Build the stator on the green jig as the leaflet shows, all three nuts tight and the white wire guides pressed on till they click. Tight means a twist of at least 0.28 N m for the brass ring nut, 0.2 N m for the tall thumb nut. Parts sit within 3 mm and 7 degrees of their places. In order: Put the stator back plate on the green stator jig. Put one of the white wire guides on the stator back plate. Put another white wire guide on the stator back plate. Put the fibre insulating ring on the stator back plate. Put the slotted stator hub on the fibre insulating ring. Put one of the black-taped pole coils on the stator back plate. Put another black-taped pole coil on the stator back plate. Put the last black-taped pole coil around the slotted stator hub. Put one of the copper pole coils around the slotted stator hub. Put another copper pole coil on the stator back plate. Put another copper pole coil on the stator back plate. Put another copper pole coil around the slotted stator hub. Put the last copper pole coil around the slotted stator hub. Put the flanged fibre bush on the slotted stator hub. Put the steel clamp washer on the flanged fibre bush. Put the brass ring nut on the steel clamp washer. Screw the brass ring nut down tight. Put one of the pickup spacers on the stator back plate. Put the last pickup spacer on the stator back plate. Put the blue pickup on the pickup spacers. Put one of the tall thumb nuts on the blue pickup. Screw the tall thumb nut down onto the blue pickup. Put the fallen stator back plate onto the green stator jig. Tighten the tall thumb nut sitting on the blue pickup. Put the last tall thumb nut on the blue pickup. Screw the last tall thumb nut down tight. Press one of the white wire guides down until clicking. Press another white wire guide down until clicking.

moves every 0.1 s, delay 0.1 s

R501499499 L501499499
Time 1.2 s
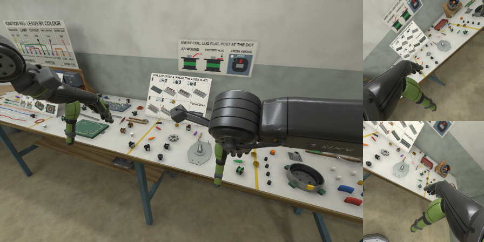C531 R529576325500600499546500589096t515488623i521606624m504606625r487607622l472604602e587522268 L441558341501600500454501411096t515512623i521394624m504394625r487393622l472396602e379542274 E527530

R501496499 L501496499
R501489499e499491501 L501489499e500491500
R501481499e499481501 L501481499e500481499
R501477499e498477501 L501475499e500476499
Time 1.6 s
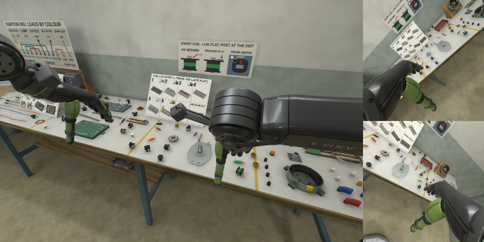C531 R529576325500600499546500589096t515488623i521606624m504606625r487607622l472604602e587523268 L441557341501600500454501411096t515512623i521394624m504394625r487393622l472396602e379544275 E527531

R501477499e498478500 L501476499e500478500
R500480499e498480501 L501480499e500480499
R500487499e499486502 L501487499e499484497
hold
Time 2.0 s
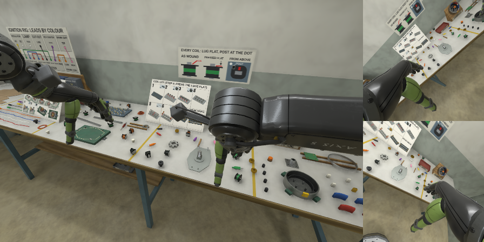C531 R529576325500600499546500589096t515488623i521606624m504606625r487607622l472604602e587522268 L441557341501600500454501411096t515512623i521394624m504394625r487393622l472396602e379543275 E527530

hold
hold
hold
hold
hold
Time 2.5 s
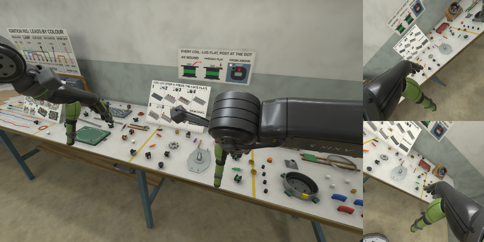C531 R529576325500600499546501589096t515488623i521606624m504606625r487607622l472604602e587522268 L441558341501600500454501411096t515512623i521394624m504394625r487393622l472396602e379542274 E527530

R500500498500500501500
R500502496499501503500
R499503494497501505500e502501499
R497505493495502507500e502500498
R496506491494503509500e504501498
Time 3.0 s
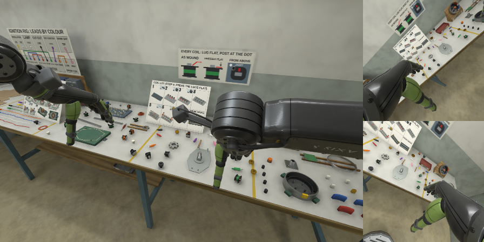C531 R528577323496600497547504588096t515488623i521606624m504606625r487607622l472604602e588522268 L441558341501600500454501411096t515512623i521394624m504394625r487393622l472396602e379542274 E527530

R495506489493504512500e507503498
R494507487492505514500e508503497
R492507485491505515500e509503496
R490506483490507518500e510504496
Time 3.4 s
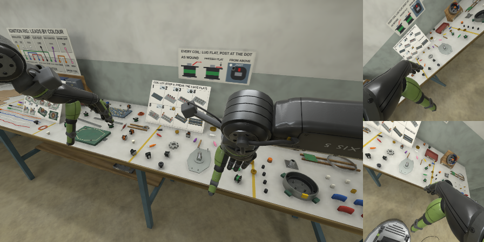C531 R525581319479597487550522584096t515488623i521606624m504606625r487607622l472604602e591523266 L441558341501600500454501411096t515512623i521394624m504394625r487393622l472396602e379542274 E527530

R488503482488509520500e512505495
R487501482487510522500e512506494
R486497482486512523500e513506493
R485493483484514525500e514507492
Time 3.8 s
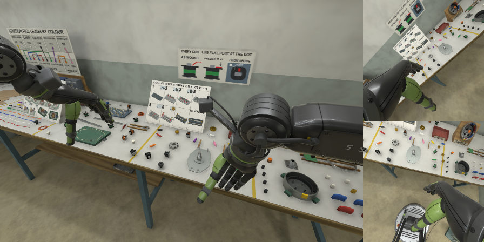C531 R518582311449583476549551571096t515488623i521606624m504606625r487607622l472604602e596525263 L441558341501600500454501411096t515512623i521394624m504394625r487393622l472396602e379542274 E527530

R485488485483516527500e515507491
R486484487481518528500e516508490
R488478491480519528500e516509490
R491474495479521529500e517510488
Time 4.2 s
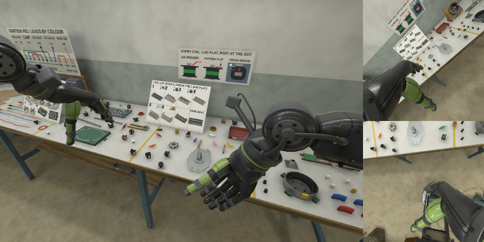C531 R510576305416548477536584542096t515488623i521606624m504606625r487607622l472604602e603528259 L441557341501600500454501411096t515512623i521394624m504394625r487393622l472396602e379542274 E527530

R495470501477523530500e517510487
R500468507475525531500e517511486
R507467513473527531500e517512485
R515468519471528532500e517512483
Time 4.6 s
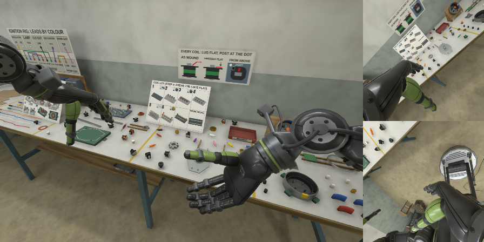C531 R506562307400501502501600502096t515488623i521606624m504606625r487607622l472604602e611532253 L441558341501600500454501411096t515512623i521394624m504394625r487393622l472396602e379542274 E527530

R523470524471528532500e517512482
R532475528469529531500e517514481
R540483530467529531500e516513480
R547491530466530532500e515513479
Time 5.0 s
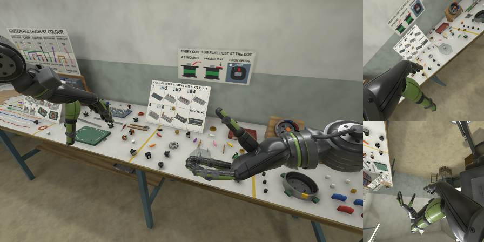C531 R517548320421469552449580470096t515488623i521606624m504606625r487607622l472604602e618537245 L441558341501600500454501411096t515512623i521394624m504394625r487393622l472396602e379542274 E527530

R554500528465530532500e514512478
R558510525464529532500e514512476
R559519519463528531500
R561522515464529532500
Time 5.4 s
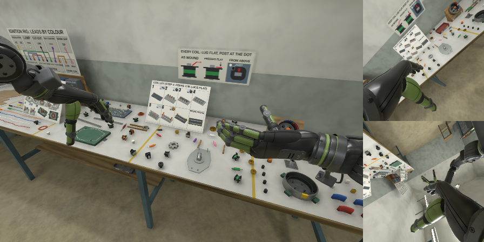C531 R541549334469483594407527475096t515488623i521606624m504606625r487607622l472604602e624542235 L441558341501600500454501411096t515512623i521394624m504394625r487393622l472396602e379542274 E527530

R561506514470531531500
R557480513479530527500e505505487
R550459508487528523500e502501493
R546454501490526522500e502501494
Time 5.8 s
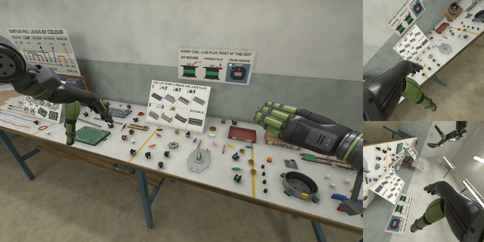C531 R569553341513524596404478518096t515488623i521606624m504606625r487607622l472604602e627546228 L441558341501600500454501411096t515512623i521394624m504394625r487393622l472396602e379542274 E527530

R544456493491524523500e501501496
R542461487491522524500e502501494
R538467481492520524500e501500495
R534471477492518524500e501501496
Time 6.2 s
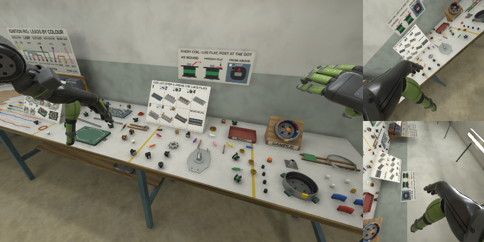C531 R589536339534548581431454556096t515488623i521606624m504606625r487607622l472604602e628546225 L441558341501600500454501411096t515512623i521394624m504394625r487393622l472396602e379542274 E527530

R530476473492517523500e501501496
R525482471491515522500e501499495
R522493470489513520500e501500495
R520508469486510518500e502504492
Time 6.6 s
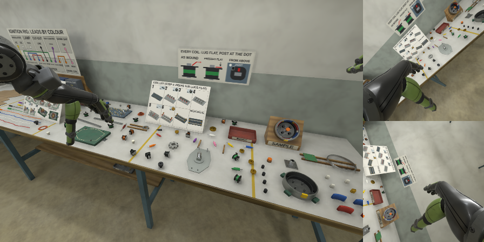C531 R602527328532569565467444576096t515488623i521606624m504606625r487607622l472604602e629546222 L441558341501600500454501411096t515512623i521394624m504394625r487393622l472396602e379542274 E527530

R517524470482508516500e503506489
R514531470480506514500e502504490
R510532469480504511500e502504489
R506529469481503510500e502506490 L500499499
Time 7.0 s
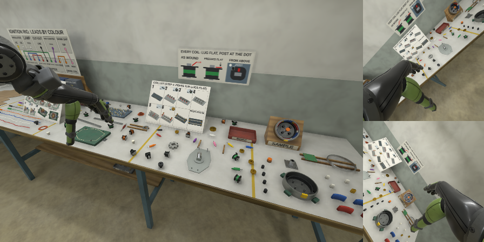C530 R609536313519589541490460591096t515488623i521606624m504606625r487607622l472604602e630549218 L441558341501600500454501411096t515512623i521394624m504394625r487393622l472396602e379542274 E527530

R504524471483502509500e501504493
R503519474484502507500e501503494
R502515477487501506500e501502493
R501512480489500505500e501502493
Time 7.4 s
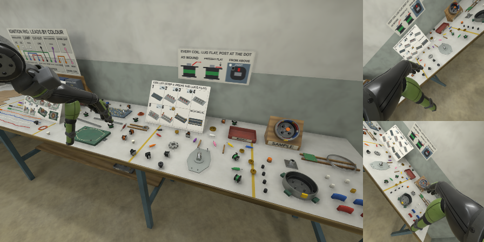C530 R611548300507599515498485599096t515488623i521606624m504606625r487607622l472604602e630551214 L441557341501600500454501411096t515512623i521394624m504394625r487393622l472396602e379542275 E527530

R501509483491500504500e500501497
R501506487494501503500
R500503492496500502500
R500501496
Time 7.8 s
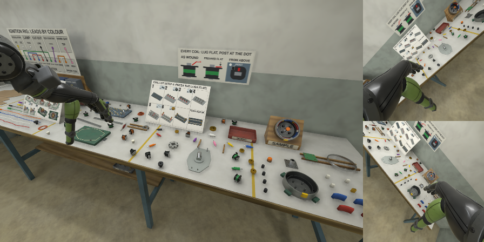C530 R611552292501600502499498600096t515488623i521606624m504606625r487607622l472604602e631551211 L441557341501600500454501411096t515512623i521394624m504394625r487393622l472396602e379543275 E527530

R500500499
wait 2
R500499499
hold
R500498498
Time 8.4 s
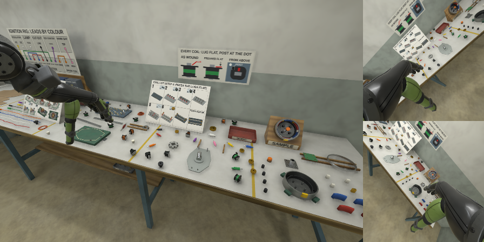C530 R610552291500600500498500600096t515488623i521606624m504606625r487607622l472604602e631551211 L441557341501600500454501411096t515512623i521394624m504394625r487393622l472396602e379543275 E527530

hold
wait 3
Li501500500r500507501l500501500
Li502500500m501500500r500533498l502518507
Lm502500500r502561474l505549500
